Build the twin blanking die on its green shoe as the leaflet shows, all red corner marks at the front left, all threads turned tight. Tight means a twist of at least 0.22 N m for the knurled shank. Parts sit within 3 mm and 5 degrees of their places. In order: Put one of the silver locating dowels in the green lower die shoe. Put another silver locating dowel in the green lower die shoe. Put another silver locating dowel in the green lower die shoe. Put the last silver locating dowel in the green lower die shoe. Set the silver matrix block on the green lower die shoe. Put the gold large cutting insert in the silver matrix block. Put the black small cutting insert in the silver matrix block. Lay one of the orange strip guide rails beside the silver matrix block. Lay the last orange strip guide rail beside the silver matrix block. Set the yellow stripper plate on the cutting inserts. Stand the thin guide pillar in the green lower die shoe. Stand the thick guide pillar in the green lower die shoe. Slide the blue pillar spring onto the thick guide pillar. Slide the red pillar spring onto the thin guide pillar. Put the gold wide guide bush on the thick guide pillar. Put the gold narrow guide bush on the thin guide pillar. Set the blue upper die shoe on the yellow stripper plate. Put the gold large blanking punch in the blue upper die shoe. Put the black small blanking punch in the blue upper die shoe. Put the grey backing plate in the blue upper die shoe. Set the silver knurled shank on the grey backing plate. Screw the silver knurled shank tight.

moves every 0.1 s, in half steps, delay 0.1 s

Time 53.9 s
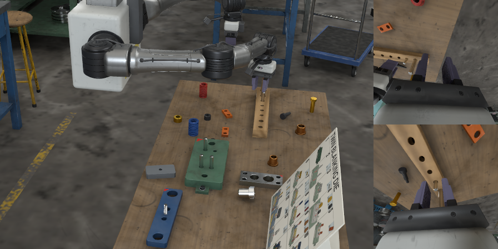C529 R579727729500600500408500540028e531672664 L552702773500600500516500599033e518663847

R517502521e497496536
R508502509
R504500501
hold
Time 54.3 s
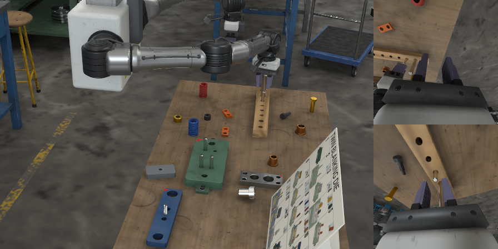C529 R583727735500600500408501540028e530672673 L552702773500600500516500599033e518663847

hold
hold
R500514500502502501500
R502526501
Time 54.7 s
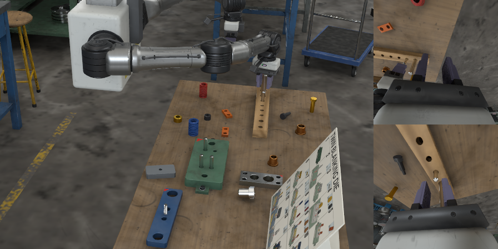C529 R583727735501600500408501540028e530672673 L552702773500600500516500599033e518663847

R500536500 L500500500
R500534500
R501528498
R500518500
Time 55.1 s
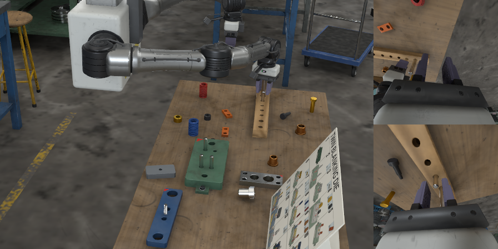C529 R583734735500600500409500541028e530676673 L552702773500600500516500599033e518663847

R500508500
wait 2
R501500498500500500472
hold
R500500500
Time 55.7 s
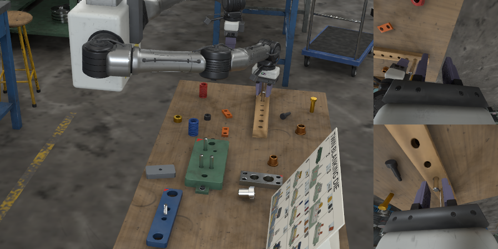C529 R583736735500600500409500541028e530678674 L552702773500600500516500599033e518663847

hold
hold
hold
hold
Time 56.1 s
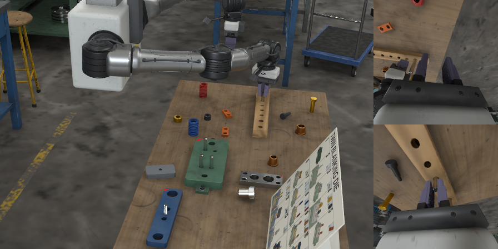C529 R583736735500600500409500541011e530678674 L552702773500600500516500599033e518663847

hold
R500494500
R500482500
R500468500
R500458500
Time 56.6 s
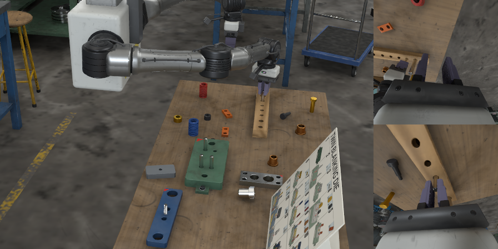C529 R583734735500600500409500541011e530677673 L552702773500600500516500599033e518663847

R491458483
R475464454e505468430 Le500500500
R459474426e504472398
R450484412e496478384
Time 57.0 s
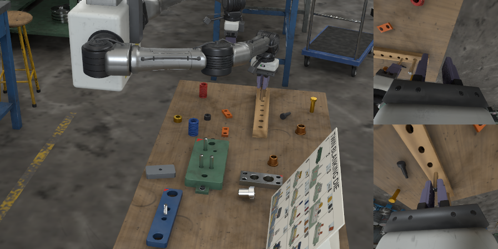C529 R580725729501600500409500541011e531672666 L552702773500600500516500599033e518663847

R449492408e490484387
R449494408e482490388
R449494408e475486393
R449496408
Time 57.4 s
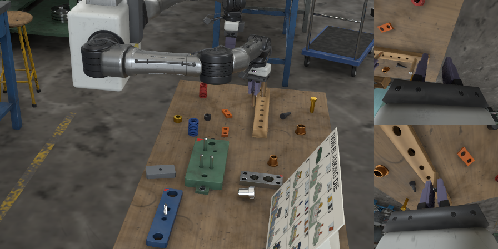C529 R569723710501600501409500541011e529668642 L552702773500600500516500599033e518663847

R447498406
R447500406
R447500406
R449500408e449494410
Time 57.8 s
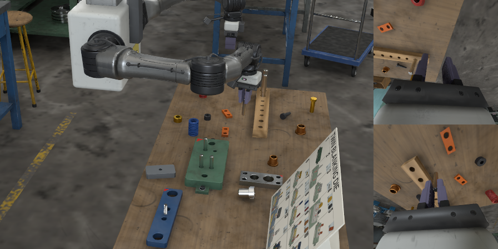C529 R559723691500600501409500541011e522666621 L552702773500600500516500599033e518663847

R449500408e444494414
R449502408e438496417
R449504408499500502500e434498422
R447504409
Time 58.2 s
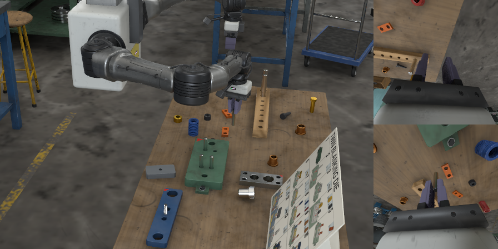C529 R548723671500600500409500541011e510666603 L552702773500600500516500599033e518663847

R447504409
R450508409
R454510417
R460510432
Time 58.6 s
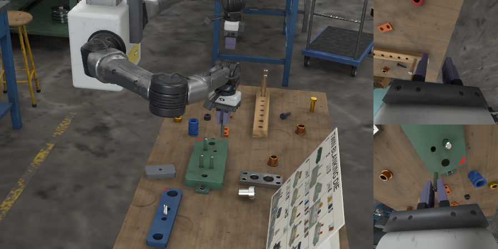C529 R537724652500600500409500541011e494666587 L552702773500600500516500599033e518663847

R472510452
R485510470
R494508485
hold
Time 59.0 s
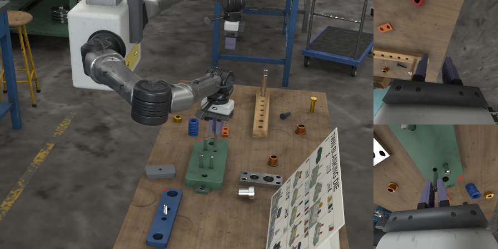C529 R532726643500600500409500541011e483668580 L552702773500600500516500599033e518663847

hold
hold
R502510501
R503522500e505502504
R503524500 Le500498500
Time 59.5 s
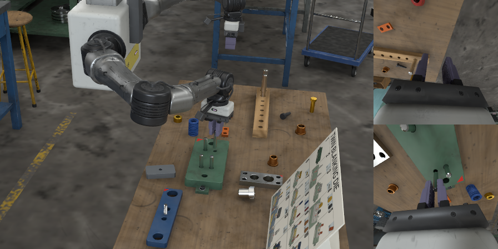C529 R532728643500600500409500541011e482669579 L552702773500600500516500599033e518663847

R500516500e500504497
R497510500
R493518502
R493516502
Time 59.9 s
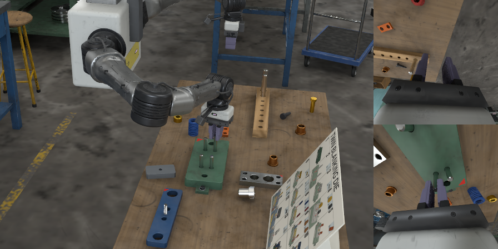C529 R532731643500600500409500541011e483670579 L552702773500600500516500599033e518662847

R494518501
R497510500
R503500500502500501510
hold
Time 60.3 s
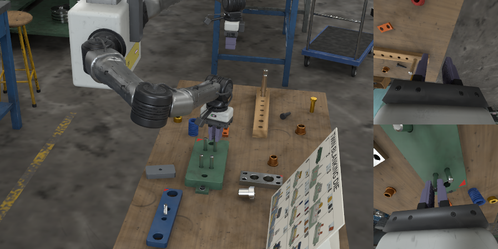C529 R532732643500600500409500541011e483670579 L552702773500600500516500599033e518662847

R503498500500500500500
hold
hold
hold
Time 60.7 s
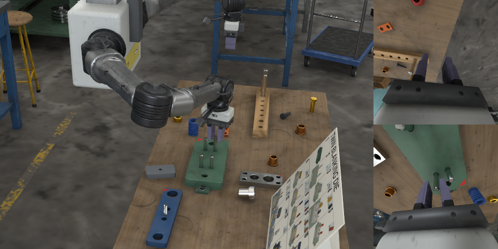C529 R532732643500600500409500541021e483670580 L552702773500600500516500599033e518662847

R497498500
R500484500
R500472500
R500476500
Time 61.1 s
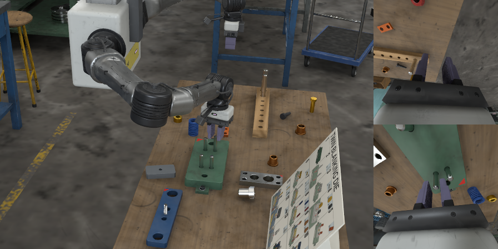C529 R532730643500600500409500541021e483670579 L552702773500600500516500599033e518662847

hold
hold
R500500500500500500479
hold
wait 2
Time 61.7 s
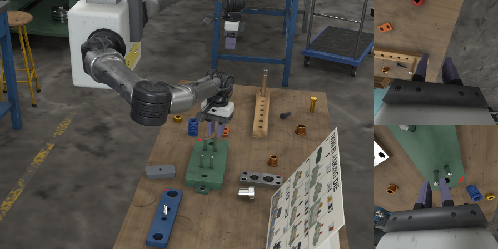C529 R532728643500600500409500541021e482669579 L552702773500600500516500599033e518662847

hold
hold
hold
hold
